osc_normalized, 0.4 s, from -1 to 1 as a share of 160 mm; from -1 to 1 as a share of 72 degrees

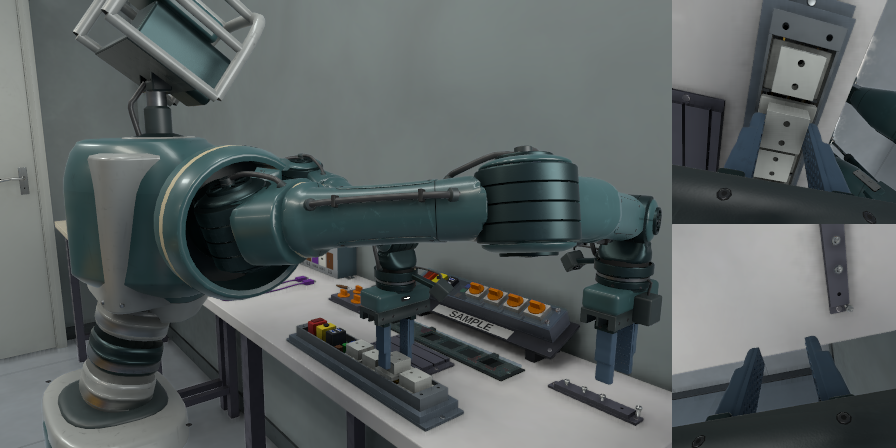R 488 -448 957, 0 0 -100, 100 0 0, 40. L 335 -173 914, 1 0 -100, -100 0 -1, 35. Base. Camera -203 -780 1288, 56 81 -18, 82 -57 -1

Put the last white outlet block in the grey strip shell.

[0.000, 0.000, 0.000, 0.000, 0.000, 0.000, 0.28, -0.001, -0.003, -0.069, 0.000, 0.000, 0.000, 1.00, 0.000, 0.000, 0.000]
